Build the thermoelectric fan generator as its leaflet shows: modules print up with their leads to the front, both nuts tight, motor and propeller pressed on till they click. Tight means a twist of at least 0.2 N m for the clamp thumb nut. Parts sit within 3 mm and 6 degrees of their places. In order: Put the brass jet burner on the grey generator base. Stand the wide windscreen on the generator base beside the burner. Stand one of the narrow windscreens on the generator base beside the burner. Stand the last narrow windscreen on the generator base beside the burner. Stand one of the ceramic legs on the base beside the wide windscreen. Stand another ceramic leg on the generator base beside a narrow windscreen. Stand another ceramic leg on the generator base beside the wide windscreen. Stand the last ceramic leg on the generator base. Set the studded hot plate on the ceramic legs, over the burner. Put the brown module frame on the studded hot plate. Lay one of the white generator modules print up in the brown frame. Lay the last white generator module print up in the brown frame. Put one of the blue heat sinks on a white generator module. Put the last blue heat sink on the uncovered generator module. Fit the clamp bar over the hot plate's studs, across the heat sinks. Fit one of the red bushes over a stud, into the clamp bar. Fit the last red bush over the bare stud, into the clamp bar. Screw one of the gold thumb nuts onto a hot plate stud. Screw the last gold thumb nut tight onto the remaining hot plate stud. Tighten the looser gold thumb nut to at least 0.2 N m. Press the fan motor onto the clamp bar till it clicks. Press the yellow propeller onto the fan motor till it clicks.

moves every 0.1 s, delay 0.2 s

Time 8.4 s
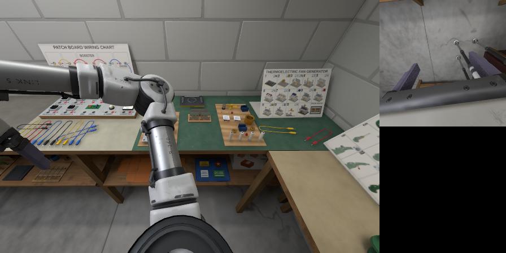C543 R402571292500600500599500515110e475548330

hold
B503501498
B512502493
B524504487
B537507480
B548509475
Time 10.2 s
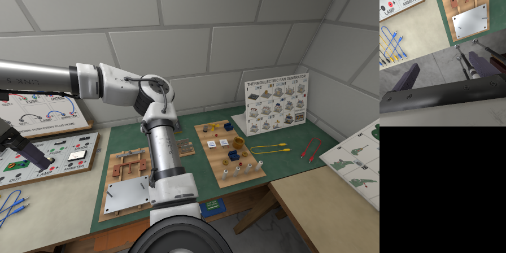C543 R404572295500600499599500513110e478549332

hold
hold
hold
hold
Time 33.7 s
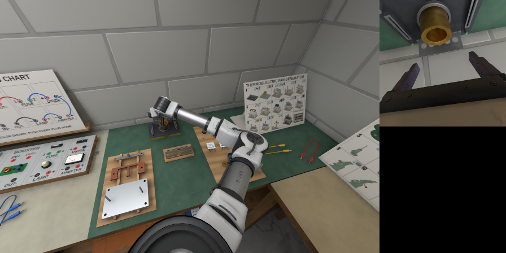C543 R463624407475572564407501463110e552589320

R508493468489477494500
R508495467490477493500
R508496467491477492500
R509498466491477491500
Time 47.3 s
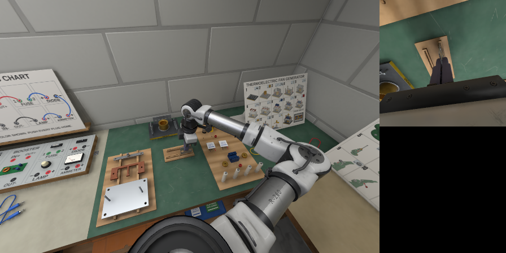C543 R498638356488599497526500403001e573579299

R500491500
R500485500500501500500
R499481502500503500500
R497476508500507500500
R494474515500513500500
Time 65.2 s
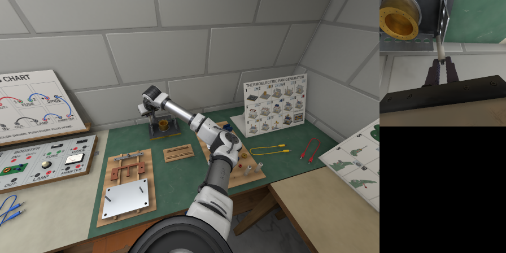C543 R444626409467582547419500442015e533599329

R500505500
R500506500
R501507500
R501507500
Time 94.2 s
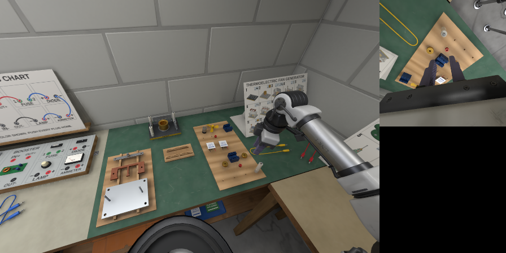C543 R574617333495600502469500405029e589573244

R507512495499496497500
R503511497499498498500
R501508499
R500504500
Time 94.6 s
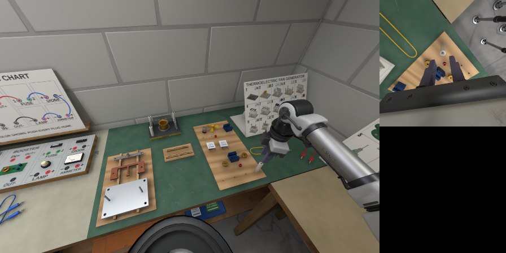C545 R576624323499600500474500403029e586576235

hold
hold
R500506500
R500511500
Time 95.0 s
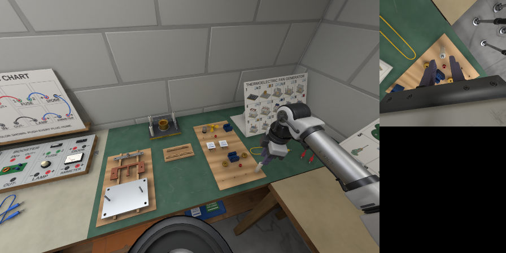C545 R576626323500600500474500403029e586576235

R500514500
R500514500
R500514500
R500512500
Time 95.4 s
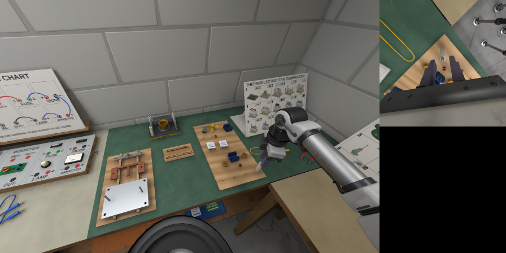C545 R576631323500600500474500403029e586579234

R500508500
R500505500
hold
hold
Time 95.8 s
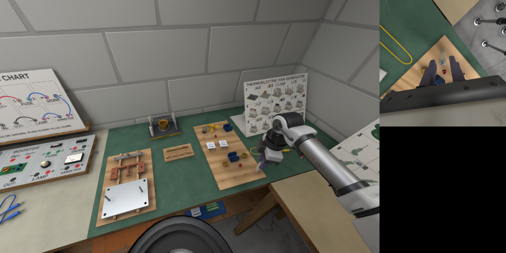C545 R576635323500600500474500403029e586580234

hold
R500500500500500500478
hold
hold
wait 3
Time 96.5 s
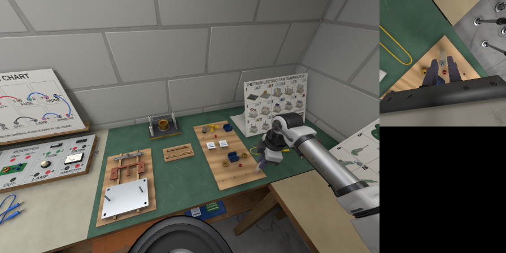C545 R576635323500600500474500403015e586580234

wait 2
R500496500
R500491500
R500485500
R498480501
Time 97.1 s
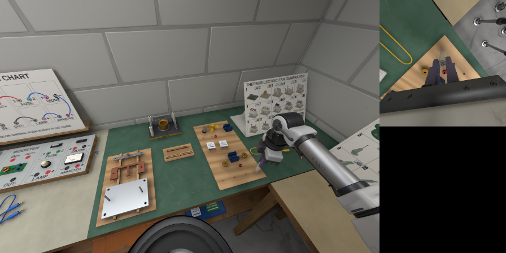C545 R576633323500600500474500403014e586580234

R493474505500498500500
R484472511500496500500
R473473519500493500500
R462478526500491500500
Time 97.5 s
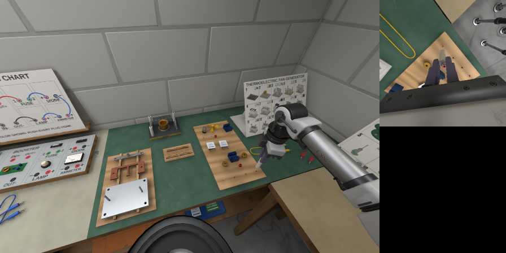C545 R572622326500600500478500402014e586574237

R455484530500490500500
R453490531500489500500
R452495532500489500500
R453497532500489500500
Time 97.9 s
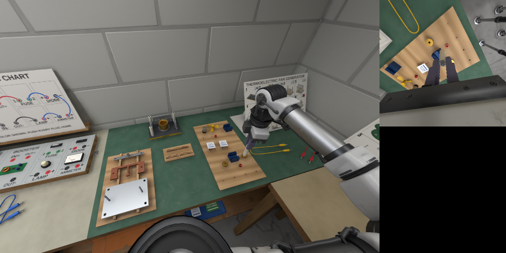C545 R556616337501600500491500400014e585569253

R452499533501488501500
R452499533501488501500
R452500532500489500500
R452500532500489500500
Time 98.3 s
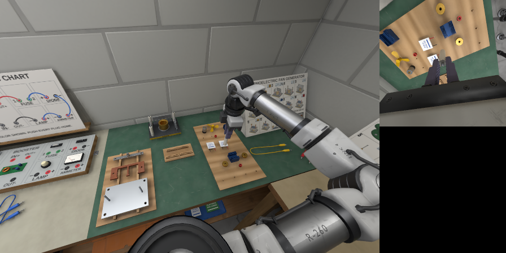C545 R537615351500600500507500400014e579568273

R452500533501489500500
R453499533501489500500
R453499532501488500500
R452500532501488500500
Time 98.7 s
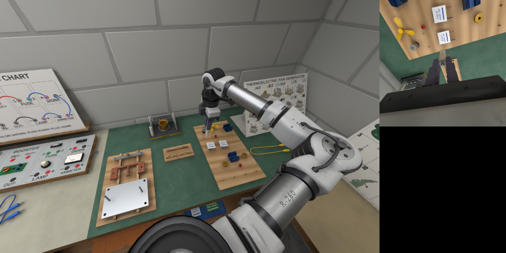C545 R515615366500600500525500403014e569567293

R452502532500489500500
R453504532500489500500
R456507530501489501500
R461511526501488501500
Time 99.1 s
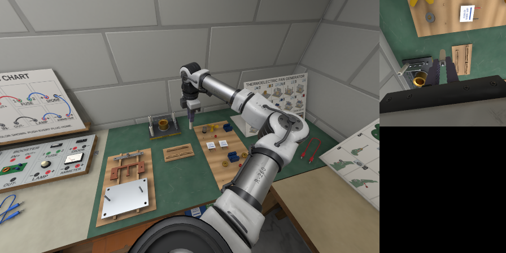C545 R497616378501600499539499408014e553567309

R471514520501489500500
R480515514501490500500
R489514508500492500500
R494513504500494500500
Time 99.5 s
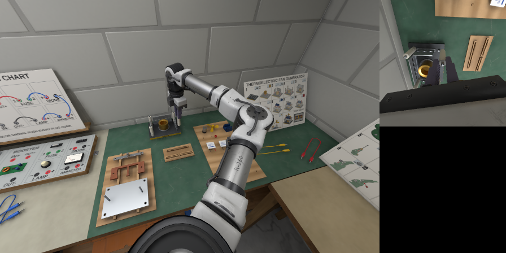C545 R485621387500600500553500415014e541570318

R497511502
R499508501
hold
hold
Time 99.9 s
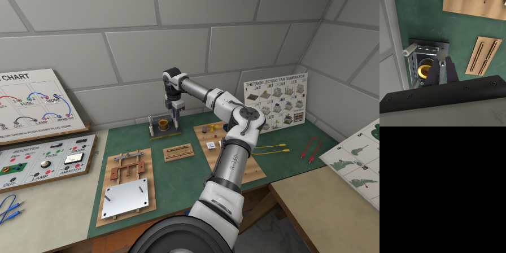C545 R483626388500600500557500418014e540572319

hold
R500502500
R500504499
R499505499
R499506499
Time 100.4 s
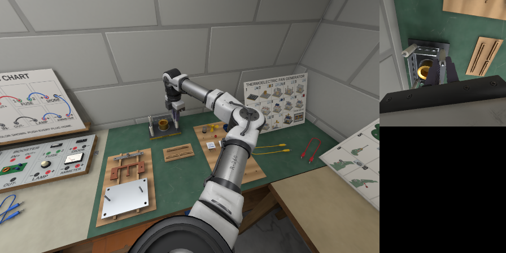C545 R483627388500600500557500418014e540573319

R499506500
R500506500
R500506500
R500506500
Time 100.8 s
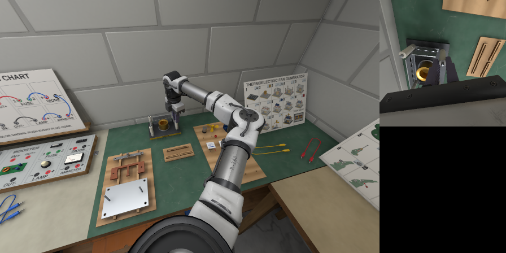C545 R483629388500600500557500418014e540574319

R500506500
R500505500
R500506500
R500505500
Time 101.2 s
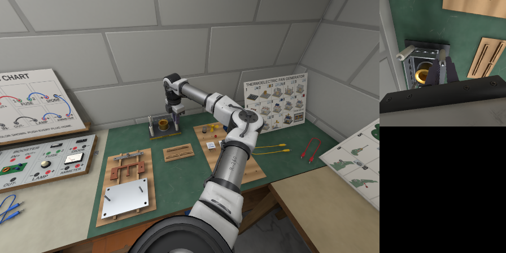C545 R483632388500600500557500418014e540575319

hold
hold
R500501500500500500515
hold
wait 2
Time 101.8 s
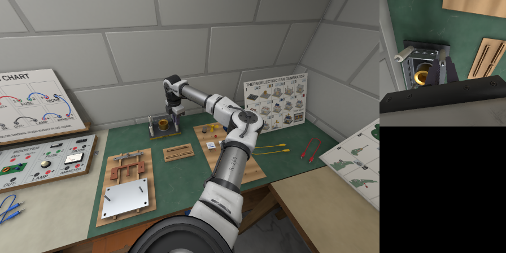C545 R483633388500600500557500418014e540576319

hold
hold
R500500500
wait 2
R500496500
R500491500
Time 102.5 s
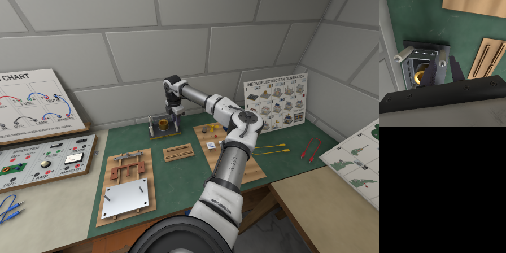C545 R483633388500600500557500418029e540576319

R500485500
R499481498500499500500
R495478490500497500500
R489477481500495500500e505492496
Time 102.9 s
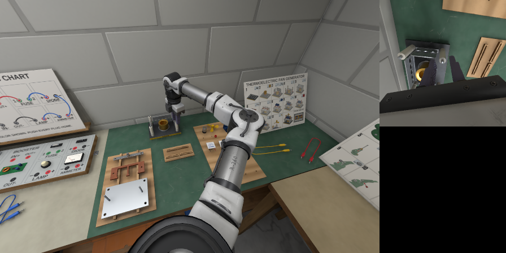C545 R482627388500600500558500418029e540573319

R482479469500491500500
R477484460500488500500
R473490454500486500500
R472494452500484500500
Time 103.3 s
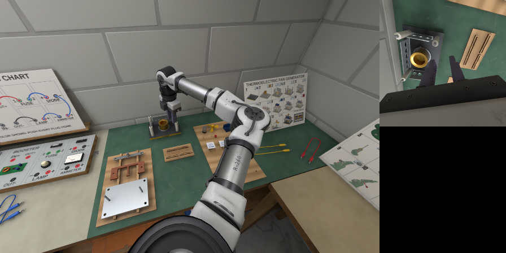C545 R474619374500600501569501427029e543569317

R471497451499484500500
R472499451499484500500
R471500451499484500500
R471499450499484500500
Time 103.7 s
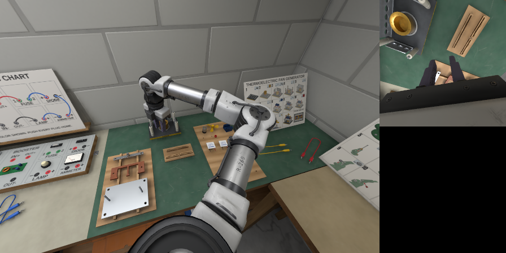C545 R464618357500600501582501442029e543568317

R471499450499484500500
R471499451499484500500
R471499452499484500500
R471499451500483500500
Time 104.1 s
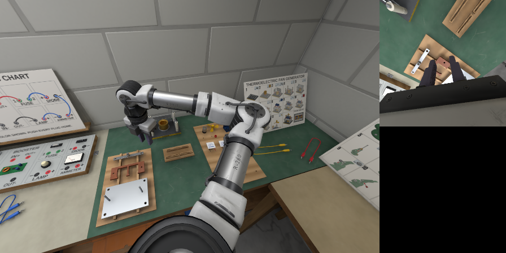C545 R451617337500600501593500462029e539567319

R471500451500484500500
R471500451499484500500
R472501451499484500500
R472503452499484500500
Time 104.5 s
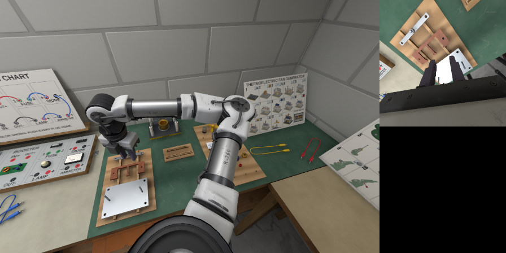C545 R439617317500600501599500485029e528565324

R474507457499484500500
R478510462499484500500
R483513471500485500500
R488514480500486501500
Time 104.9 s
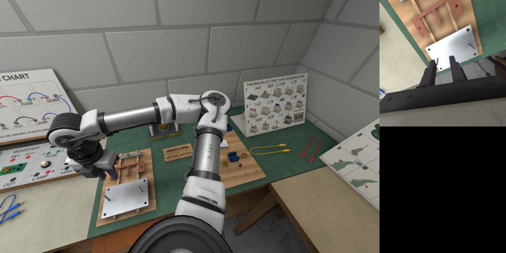C545 R428619299500600500600500508029e513565328

R493513488500489501500
R496512493499492500500
R498510497
R499508500500498500500e498507501
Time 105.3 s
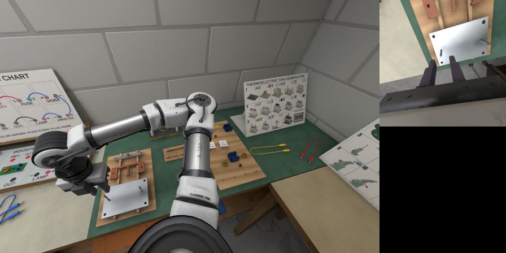C545 R425625293500600500597500524029e506568330

Re500506501
hold
R500500500
hold
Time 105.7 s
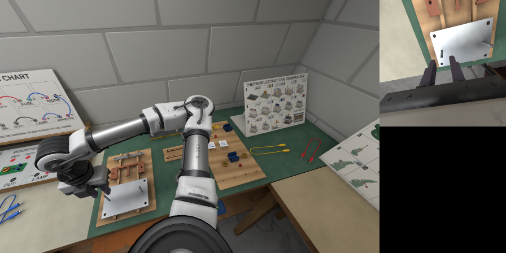C545 R424627293500600500597500526029e506570330

R500502500
R500509500
R499518500
R498524500
R498526500500501500500
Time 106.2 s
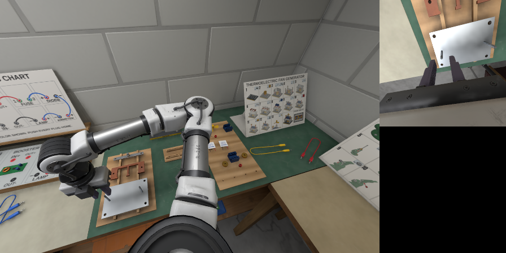C545 R424631293500600500597500526029e505572330

R499524500
R500520501
R500514501
R500509500
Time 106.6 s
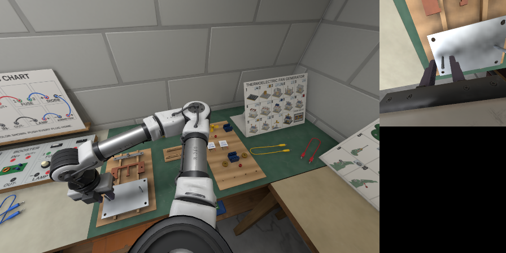C545 R424641293500600500597500525029e505576331

R500505500
hold
hold
hold
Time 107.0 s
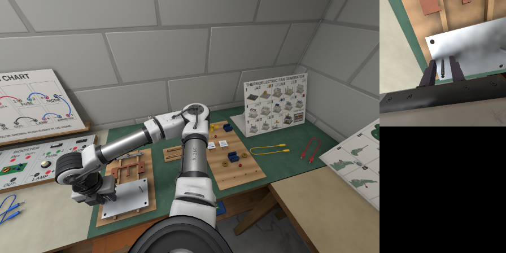C545 R424643293500600500597500525029e504578331

R500500500500500500470
hold
hold
hold
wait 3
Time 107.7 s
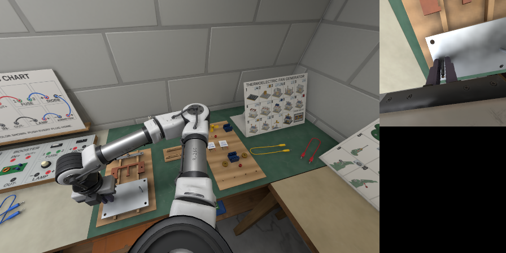C545 R424643293500600500597500525006e504578331

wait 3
R500496500
R500491501500500500500
R501485502
R502480505
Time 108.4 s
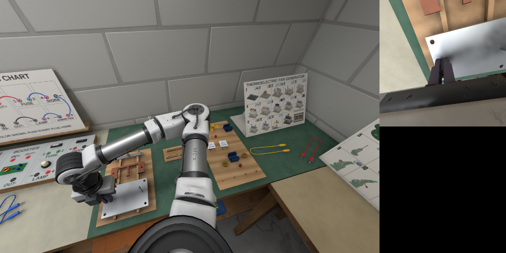C544 R424641295499600500597501526006e505576333

R503475513
R505472522
R508472533
R511475542
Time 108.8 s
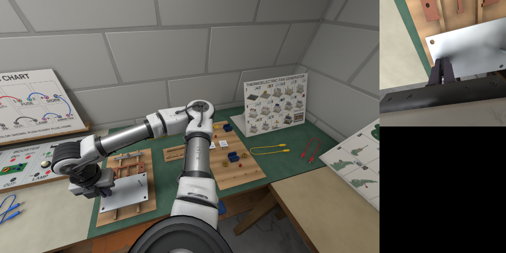C545 R425633298499600500597501525006e509572330

R512479549
R513482553
R512485554
R513488554
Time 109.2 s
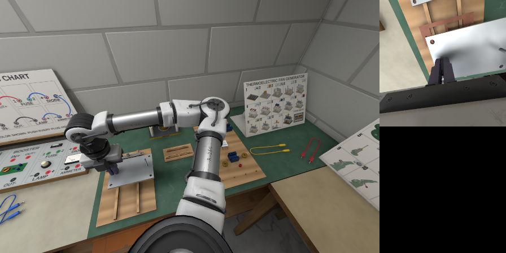C545 R430624317499600500597501525006e519570327

R513490554
R513491555
R513491555
R513491555
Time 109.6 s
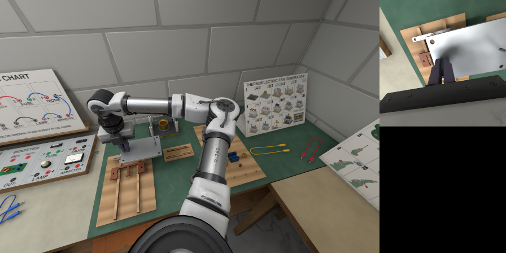C544 R435619341499600500597501526006e524569328

R513491555
R513491555
R512493555
R512495554
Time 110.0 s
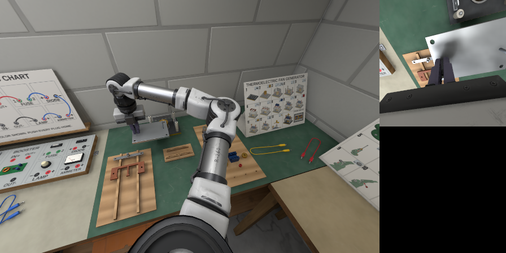C544 R441616364499600499597501526006e523568329

R511498550
R510502545
R507506535
R505510525
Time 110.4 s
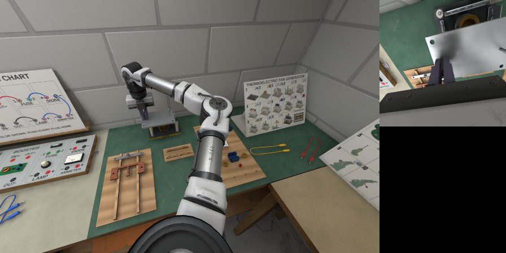C544 R446616387499600499597501526006e517568330

R502511515
R501511508
R500508503
R501506501
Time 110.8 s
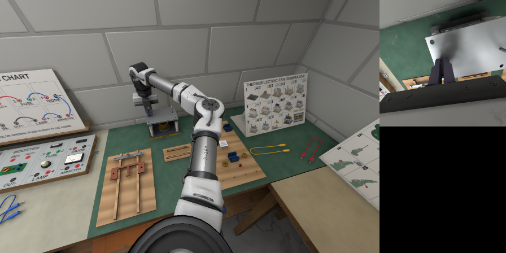C544 R447621392499600500597501526006e513571331

R500503500
hold
hold
R500498499501499498500
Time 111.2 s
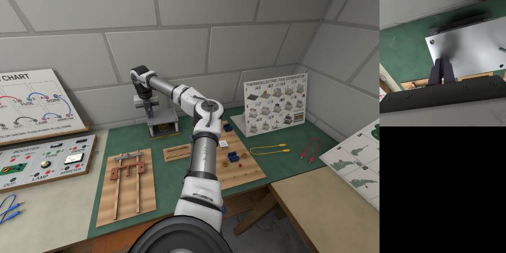C544 R448623393499600500597501526006e513572331

hold
hold
hold
R501500500
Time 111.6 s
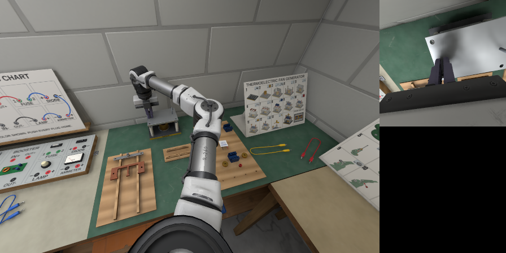C544 R447623392500600501596500527006e513571331

R501502500
R501503500500501499500
R501503500
R501504500
R500504500
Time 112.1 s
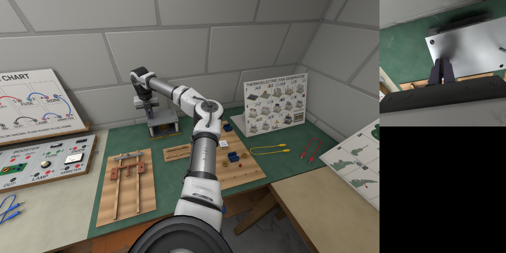C544 R448625392500600500597500526006e513572331

R500504500
R500502500
hold
hold
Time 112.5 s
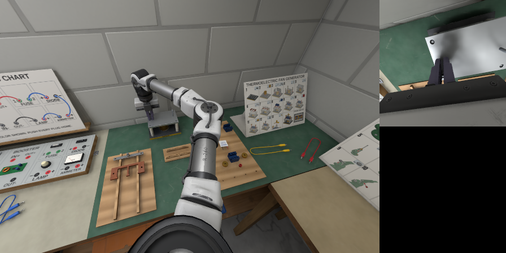C544 R448627393500600500597500526006e513573331

R501500500500500500540
R501500500500500500540
R500500500500500500540
R500500500500500500540
R500501500500500500540
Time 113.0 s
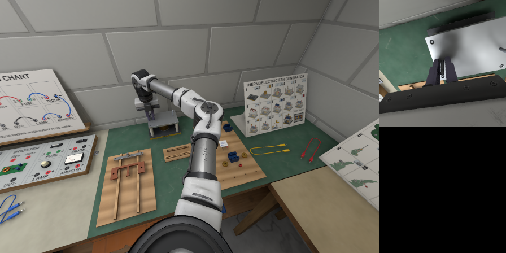C543 R450626397500600500597500526034e516572336

R500501500500500500529
hold
hold
hold
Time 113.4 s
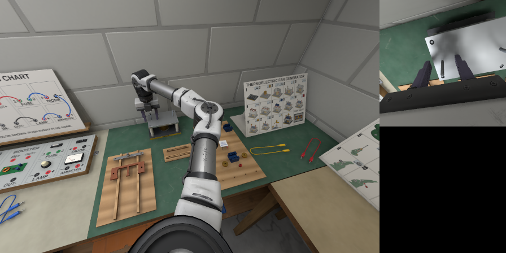C545 R449628391500600500597500525067e514574329

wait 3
R500495500
R500490500
R500484500
R500480500
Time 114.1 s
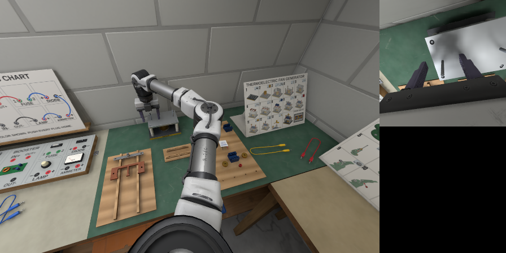C545 R449627391500600500597500525070e514574329

R500472500
R500466498
R498466488500503500500e502487498
R494473477500506500500
